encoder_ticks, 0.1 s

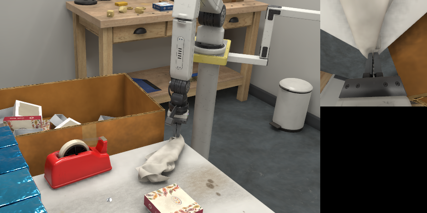R joints 11 55 126 1 -1 -12, 402 -59 786, 0 0 -100, 0 -100 0, 2. Camera 1634 124 1497, -88 -18 -44, -22 97 5
2177,2674,3483,2059,2034,1909,2

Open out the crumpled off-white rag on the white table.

2179,2699,3502,2039,1991,1928,0
